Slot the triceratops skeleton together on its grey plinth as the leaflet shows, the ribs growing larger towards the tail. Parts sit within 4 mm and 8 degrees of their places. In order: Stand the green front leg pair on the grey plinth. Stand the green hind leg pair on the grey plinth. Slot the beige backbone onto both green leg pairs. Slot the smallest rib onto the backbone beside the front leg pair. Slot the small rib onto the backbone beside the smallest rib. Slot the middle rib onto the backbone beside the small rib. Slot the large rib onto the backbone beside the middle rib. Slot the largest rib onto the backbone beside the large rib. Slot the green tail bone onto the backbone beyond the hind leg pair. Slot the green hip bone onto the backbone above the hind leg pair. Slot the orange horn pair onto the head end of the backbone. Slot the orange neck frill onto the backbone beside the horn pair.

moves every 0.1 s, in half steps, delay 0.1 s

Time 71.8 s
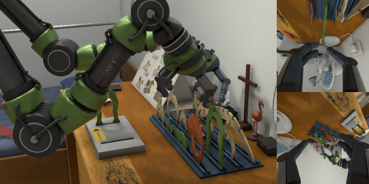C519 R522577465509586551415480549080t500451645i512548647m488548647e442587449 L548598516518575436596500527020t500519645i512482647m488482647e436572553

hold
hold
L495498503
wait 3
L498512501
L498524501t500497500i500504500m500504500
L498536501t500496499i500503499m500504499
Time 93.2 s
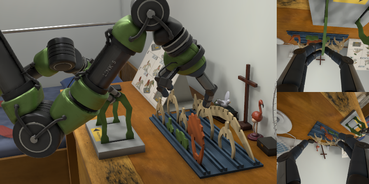C519 R522577465509586551415480549080t500451645i512548647m488548647e442587450 L475603546565574518474498597000t500509644i512492646m488492647e374594560

L497500512488504499500
L497502508
L497506504496502500500
L498510501
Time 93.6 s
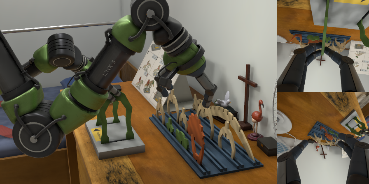C519 R522577465509586551415480549080t500451645i512548647m488548647e442587450 L475603548566574513476504597000t500509644i512492646m488492647e371593561

L498512501
hold
Lt500478488i500518490
hold
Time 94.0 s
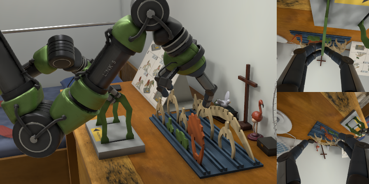C519 R522577465509586551415480549080t500451645i512548647m488548647e442587450 L475604548566574511477505597000t500509644i512492646m488492647e371593561

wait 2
L498504501i500519490m500521489
L498506501500502500500
L498508501
L498510501
L498514501500500500500
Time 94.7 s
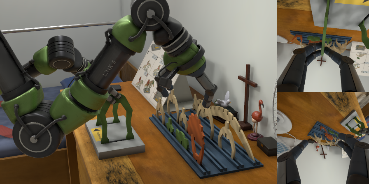C519 R522577465509586551415480549080t500451645i512548647m488548647e442587450 L475605548566574511478506597000t500509644i512492646m488492647e370593562

L496516502
L496514502
hold
L498504501
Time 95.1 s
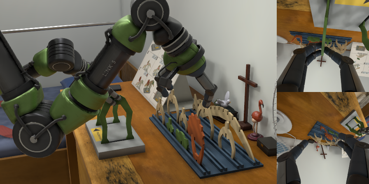C519 R522577465509586551415480549080t500451645i512548647m488548647e442587450 L475606548567574511478506597000t500509644i512492646m488492647e369593562

L498500501
hold
hold
hold
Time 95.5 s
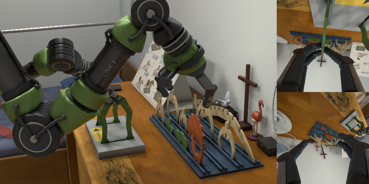C519 R522577465509586551415480549080t500451645i512548647m488548647e442587450 L475606548566574511478506597000t500509644i512492646m488492647e369593562

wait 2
Lt500488495i500510496m500511495
Lt500499500i500501500m500501500
Lt500501500i500499500m500499500
Lt500503500i500498500m500498500
Lt500503499i500497499m500497499
Lt500503499i500496499m500496499
Lm500496500
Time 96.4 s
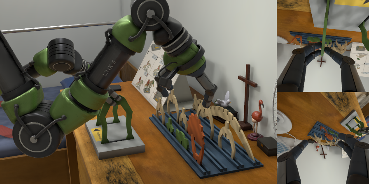C519 R522577465509586551415480549080t500451645i512548647m488548647e442587450 L475607548566574511478506597006t500512645i512489646m488490647e370593562

Lt500502501i500497501m500496501
R500498509500498500500t500508500i500492500m500492500 L496490500i500498501m500498500
R506500522500494500500t500512500i500489500m500489500 L498478501t500502501
R518502542502488499500t500512500i500489500m500489500 L498464501m500499500
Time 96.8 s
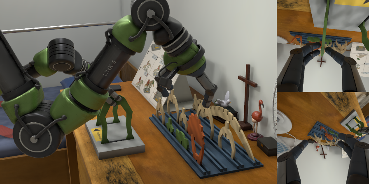C519 R522577465509586551415480549077t500453645i512547647m488547647e442587450 L475606548566574511478505597012t500515645i512486646m488485647e370593562

R527504565502480499500t500512500i500488500m500488500 L498454501
R536506589502474499500t500512500i500488500m500488500 L501446506498504501500
R541506609501470497500t500512500i500487500m500487500 L506442517497512504500
R547508620503466496500t500512500i500487500m500487500 L511438541494524510500t500509500i500491500m500491500
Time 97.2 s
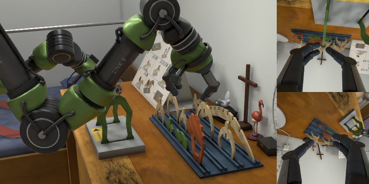C519 R526578475503585552411479540047t500468646i512532647m488532647e446585452 L475600548566574510478506597014t500516645i512485647m488485647e372593561

R547508626503466496500t500504499i500497499m500497499 L518438574489534514500t500517500i500482500m500483500
R550510627505466496500t500512496i500490497m500490497 L521442603488542517500t500524500i500476500m500476500
R554510625505468496500t500503499i500497499m500497499 L521448626487544515500t500525500i500474500m500475500
R554512616505470496500t500511497i500490498m500490498 L519454635491544513500
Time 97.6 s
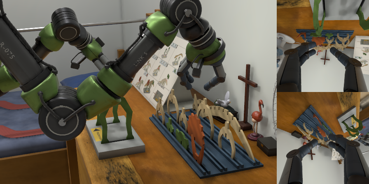C519 R536580498493585553404480519020t500482644i512519645m488519645e455580461 L478589560559580492498511599053t500536645i512466647m488466647e378594558

R552510604505474496500t500498502i500500501m500500501 L513460642492542511500
R544510583504480494500t500503500i500497500m500497500 L510466641494540510500
R535506559504486494500t500495502i500503501m500503501 L507468643496540511500
R522504536i500502501m500502501 L503468634498540510500
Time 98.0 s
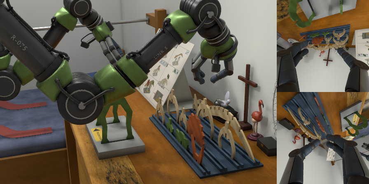C519 R543582514487584553402482505015t500484644i512516646m488516646e461575466 L481583580551583475519517597079t500549645i512453647m488453647e388593561

R510500517503496496500 L501470622500540509500
R501500506 L500472598501534506500
L500478573503526505500
R496498497500500500500 L498484546502518504500
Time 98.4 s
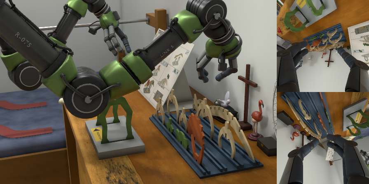C519 R547582519487583553401484501020t500481645i512518646m488518646e463573468 L482578601539585464540520590079t500549645i512452647m488453647e401589574

L498490523
hold
hold
hold
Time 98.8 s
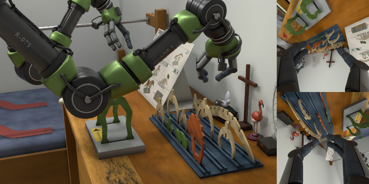C519 R546582519487583553401484501020t500481645i512518647m488518647e463573468 L482576608534586461546520586079t500549645i512452647m488453647e405587579

hold
hold
L498500496
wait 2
L498498496
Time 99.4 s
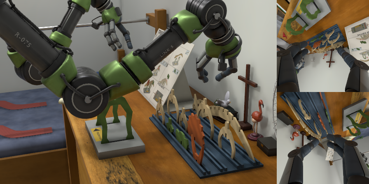C519 R546582519487583553401484501020t500481645i512518647m488518647e463573468 L482576607534586461546520586079t500549645i512452647m488453647e405587579

hold
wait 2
R497500499 L497500499
R497508499e503506501 L497508499e503508501
R497524499e503522501 L497522499e503524501
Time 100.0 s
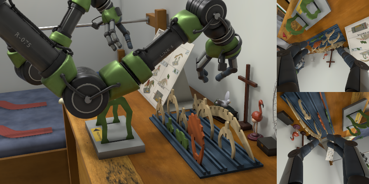C519 R546582519487583553401484501020t500481645i512518647m488518647e463573468 L482577607534586461546520586079t500549645i512452647m488453647e405587578

R497542499e503540501 L497540499e500540500
R499558498e500550500 L497556499e496552497
R499562498e500554500 L497562499e496556495
R499558498e500554500 L499560498e498556496
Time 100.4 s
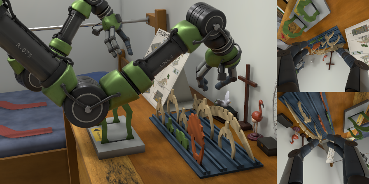C519 R547591519487584553401484501020t500481645i512518647m488518647e463581468 L482585607534586461546520586079t500549645i512452647m488453647e404595578

R497554499e503552501 L497554499e500554500
R497550499e503550501 L496550497e503552501
R497546499e503550501 L496546497e504550503
R497536499e507546501 L499538498e510548506
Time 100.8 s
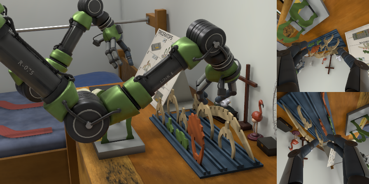C519 R547600519487583553401484501020t500481645i512518647m488518647e462588468 L482594607534586461546520586079t500549645i512452647m488453647e404602578

R497520499 L499522498
hold
hold
hold
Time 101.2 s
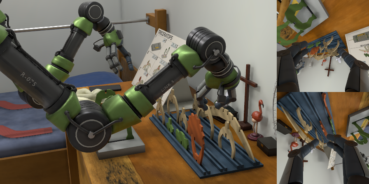C519 R547603519487583553401484501020t500481645i512518647m488518647e463594468 L482597607534586461546520586079t500549645i512452647m488453647e405608578

R508506512502496499500
R520512528502492499500
R536514556503484496500
R546512582505480493500
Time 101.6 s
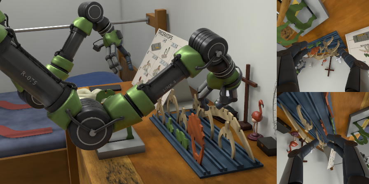C519 R548604522485583554401484498020t500481645i512518647m488518647e464593469 L482597607534586461546520586079t500549645i512452647m488453647e405608578

R552506608508476489500
R552502626509476487500
R546502631510476484500
R539508628509478482500
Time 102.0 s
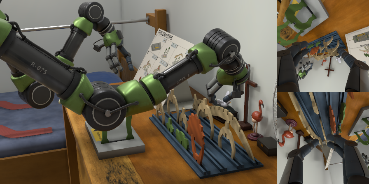C519 R557606540482582555402489483020t500481645i512518647m488518647e471585476 L482598607534586461546520586079t500549645i512452647m488453647e405608578

R528524604507484483500
R519538575505490487500
R507548543503494492500
R501546521
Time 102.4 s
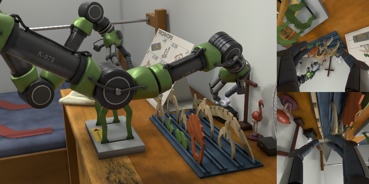C519 R562610557483581556404498473020t500481645i512518647m488518647e477575484 L482598607534586461546520586079t500549645i512452647m488453647e405608578

R499530507
R500514500
hold
R498500496502500499500
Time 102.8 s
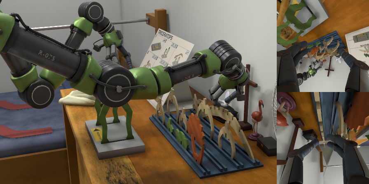C519 R563616559483581556404499473020t500481645i512518647m488518647e477574485 L482598607534586461546520586079t500549645i512452647m488453647e405608578

hold
hold
R496498497
hold
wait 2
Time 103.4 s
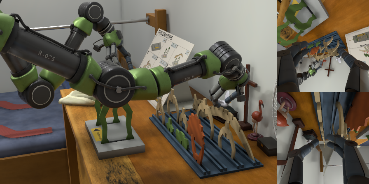C519 R563616559484581557404500473020t500481645i512518647m488518647e477574485 L482598607534586461546520586079t500549645i512452647m488453647e405608578

hold
R496510497
R496522497499500498500t500503500i500497500m500497500
R496534497t500505499i500496499m500496499
R496538497t500502500i500497500m500497500
R496536497t500506498i500495498m500495498
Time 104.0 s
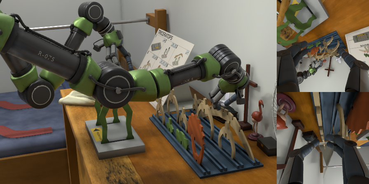C519 R563619559484581556404500472016t500483645i512516646m488516646e476575485 L482598607534586461546520586079t500549645i512452647m488453647e405608578

R496534497t500514494i500489496m500489496
R498522496t500502500i500499500m500499500
Rt500504499i500496499m500496499
R496504497t500493503i500505502m500505502
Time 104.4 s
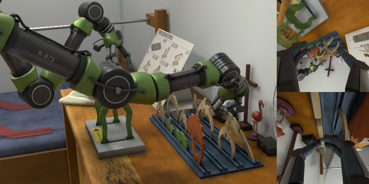C519 R563625559484581556404500473003t500490642i512510645m488510645e476575485 L482598607534586461546520586079t500549645i512452647m488453647e405608578

Ri500504502m500504502
Rt500505498i500496499m500496499
Rt500518492i500486495m500486495
Rt500501501i500498500m500498500
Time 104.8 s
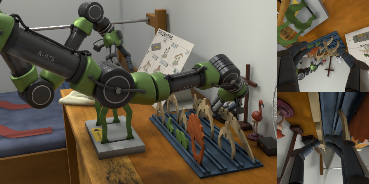C519 R563626559484581556404500473009t500487644i512513646m488513646e476575485 L482598607534586461546520586079t500549645i512452647m488453647e405608578

Rt500499501i500499500m500499500
Rt500509496i500492497m500492497
Rt500519489i500485493m500485493
Rt500520488i500484492m500483492
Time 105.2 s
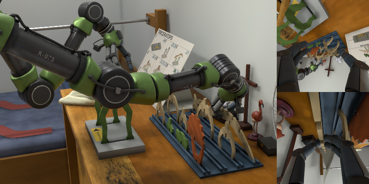C519 R563625559484581556404500473003t500490644i512510646m488510646e476575485 L482598607534586461546520586079t500549645i512452647m488453647e405608578

Rt500520489i500483492m500483492
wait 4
R498496496
hold
hold
R498484496
R496468497
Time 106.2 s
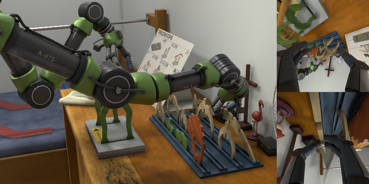C519 R563625559484581556404500472000t500492643i512509645m488509645e476575485 L482598607534586461546520586079t500549645i512452647m488453647e405608578

R496448497
R496432495502500499500
R490412489503500496500
R480394481505500496500
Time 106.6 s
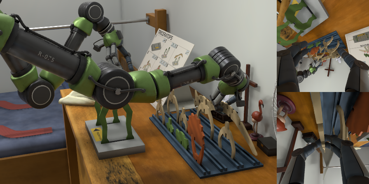C519 R563618559484581556404500472000t500492643i512509645m488509645e476575485 L482598607534586461546520586079t500549645i512452647m488453647e405608578

R464386471504500494500
R447386463504500494500
R425402454505500496500
R410418448
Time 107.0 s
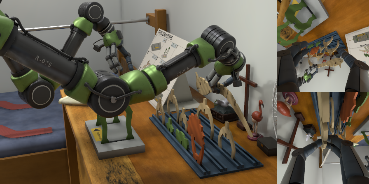C519 R558600555487581558404504473000t500492643i512509645m488509645e473581483 L482598607534586461546520586079t500549645i512452647m488453647e405608578

R405444450502500504500
R411464454t500518490m500482491
R427482464499500507500
R446492475
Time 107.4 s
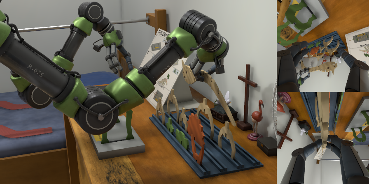C519 R544589547488580559404505474000t500492643i512509645m488509645e465590478 L482598607534586461546520586079t500549645i512452647m488453647e405608578

R468498484
hold
R494500496
hold
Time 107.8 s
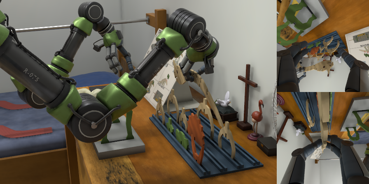C519 R537588544487580559404503474000t500492643i512509645m488509645e462593477 L482598607534586461546520586079t500549645i512452647m488453647e405608578

hold
hold
B500501500
B499508500
L497498499 B497520500
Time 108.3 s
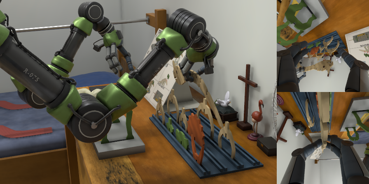C519 R537589544486580559404503474000t500492643i512509645m488509645e462593477 L482598607534586461546520586079t500549645i512452647m488453647e405608578

B495535500
B494546500
B493552500
B493553500
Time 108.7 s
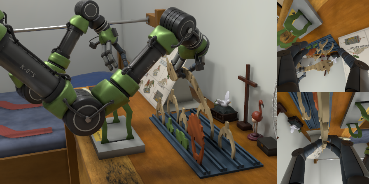C519 R530589558486580559404503474000t500492643i512509645m488509645e456593489 L475597621534586462546520586079t500549645i512452647m488453647e399608591

B493548500
B494539499
B496527499
B499513500
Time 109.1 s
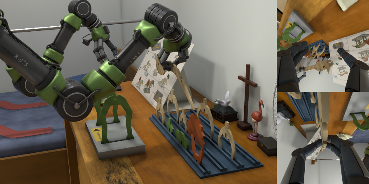C519 R522588578486580558404503474000t500492643i512509645m488509645e448593508 L467598641534585461547521586079t500549645i512452647m488453647e391608610

hold
hold
hold
hold
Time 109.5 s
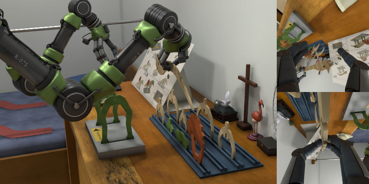C519 R522589577486580559404503474000t500492643i512509645m488509645e447593511 L467597640534586461546520586079t500549645i512452647m488453647e390608613

hold
hold
hold
hold
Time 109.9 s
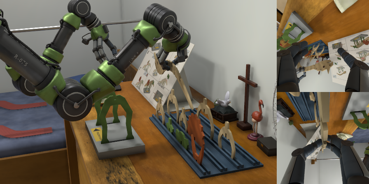C519 R521588578486580559404503474000t500492643i512509645m488509645e447593511 L466598642534586461546520586079t500549645i512452647m488453647e390608613

hold
hold
hold
hold
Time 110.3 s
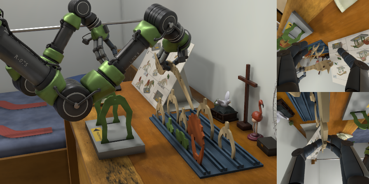C519 R522589578486580559404503474000t500492643i512509645m488509645e447593511 L467598641534586461546520586079t500549645i512452647m488453647e390608613

R482498491501500502500t500517491i500482491m500481490
R466498481499500503500
R442496468498498505500
R421492460497498508500
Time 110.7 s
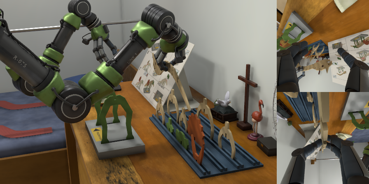C519 R519589576485580558404502474000t500492643i512509645m488509645e446594510 L467598642534586461546520586079t500549645i512452647m488453647e390608613

R396490455496496511500
R380488454497496512500
R367488455497494512500
R363492460497492512500
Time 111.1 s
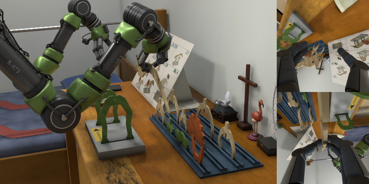C519 R502587569480580557404496472000t500492643i512509645m488509645e439599507 L467598641534586461546520586079t500549645i512452647m488453647e390608613

R367500464496492511500
R377512471497492508500
R398526478499492507500
R424538485
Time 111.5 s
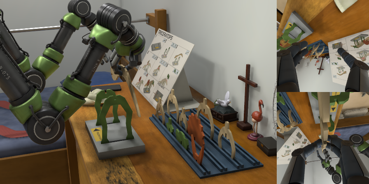C519 R480588563474580554405491469000t500492643i512509645m488509645e428606503 L467598641534586461546520586079t500549645i512452647m488453647e390608613

R454542491500496504500
R474540497
R488528499
R495514498501498502500
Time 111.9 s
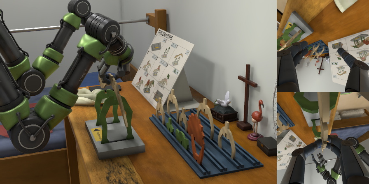C519 R472595562471579554406488467000t500492643i512509645m488509645e418610499 L467598641534586461546520586079t500549645i512452647m488453647e390608613

hold
hold
hold
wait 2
R499502498502500499500
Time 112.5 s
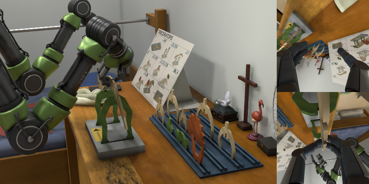C519 R472596562470579554407488466000t500492643i512509645m488509645e417610499 L467598641534586461546520586079t500549645i512452647m488453647e390608613

R499504498504500500500
R498508496507500501500
R500512496
R500516496505500502500
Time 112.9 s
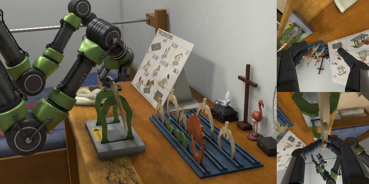C519 R472597562470578556407489466000t500492643i512509645m488509645e416611498 L467598641534586461546520586079t500549645i512452647m488453647e390608613

R498516496
R499514498504500500500
R497512499
R497512499
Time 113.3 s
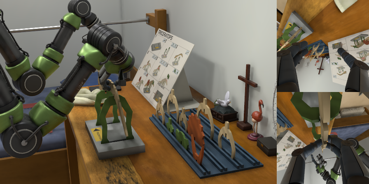C519 R472600562470576557407489465000t500492643i512509645m488509645e413612496 L467598641534586461546520586079t500549645i512452647m488453647e390608613

R497510499
R497510499
R499508498
R499506498
